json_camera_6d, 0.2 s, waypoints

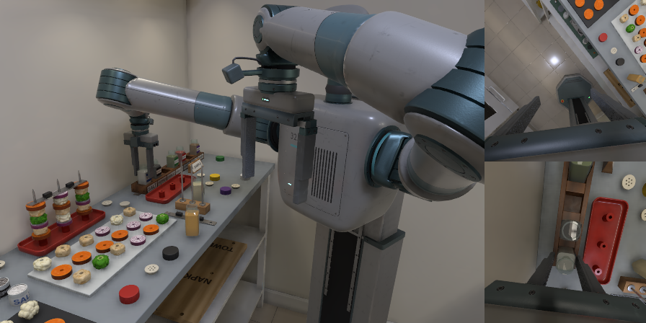R -394 48 1347, -2 95 32, 94 13 -33, 53. L 54 38 612, -2 95 33, -61 -27 75, 128. Base. Camera 563, 2 -95 -32
{"right": {"position": [-0.394, 0.048, 1.347], "rotation": [0.352, -0.295, 0.888, 0.936, 0.130, -0.327], "gripper": 0.053}, "left": {"position": [0.054, 0.038, 0.612], "rotation": [-0.794, 0.182, -0.580, -0.607, -0.271, 0.747], "gripper": 0.128}, "base": [0.000, 0.000, 0.000]}

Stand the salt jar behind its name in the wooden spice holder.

{"right": {"position": [-0.394, 0.041, 1.345], "rotation": [0.352, -0.295, 0.888, 0.936, 0.129, -0.328], "gripper": 0.052}, "left": {"position": [0.054, 0.038, 0.612], "rotation": [-0.794, 0.182, -0.580, -0.607, -0.271, 0.747], "gripper": 0.128}, "base": [0.000, 0.001, 0.001]}
